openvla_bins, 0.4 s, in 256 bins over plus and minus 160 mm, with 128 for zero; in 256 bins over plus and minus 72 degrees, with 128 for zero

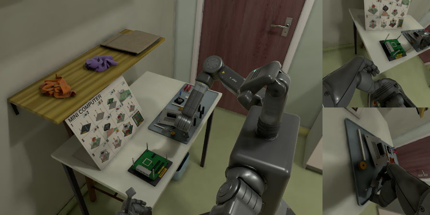R 138 140 1356, 36 67 65, -19 -63 75, 11, tips 18 28 107, 18 64 108, 7 44 67, -10 40 60, -21 40 54. L -59 381 946, 69 25 68, 68 12 -73, 20, tips 15 -29 124, 21 -64 125, 4 -64 125, -12 -65 122, -27 -67 109. Base. Camera 990, 0 -77 -64

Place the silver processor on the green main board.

127 119 121 128 128 128 0 128 128 128 128 128 128 128 128 125 128 129 127 128 129 126 128 128 128 128 128 128 52 128 128 128 128 128 128 128 128 128 128 128 128 128 128 128 128 128 128
